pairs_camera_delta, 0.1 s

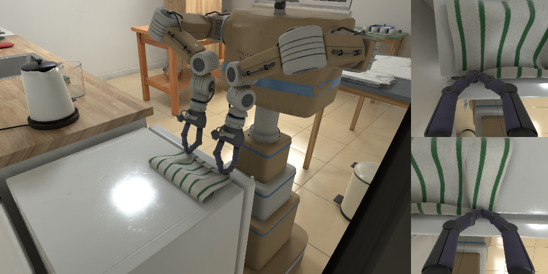R -58 42 974, -20 92 33, -70 -37 61, 0, tips 0 -5 147, 0 11 148. L 55 103 874, -21 93 32, -70 -37 61, 0, tips 0 6 146, 0 -9 147. Base. Camera 1409, 2 -86 -51

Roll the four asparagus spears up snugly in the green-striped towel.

R: position x=+0 y=-1 z=+0 grip=+1 thumb thumb_x=+0 thumb_y=+4 thumb_z=-4 index index_x=+0 index_y=-11 index_z=-7 | L: position x=+0 y=-1 z=+0 grip=+1 thumb thumb_x=+0 thumb_y=-5 thumb_z=-4 index index_x=+0 index_y=+11 index_z=-7 | base forward=+0 left=+0 turn_left=+0.0
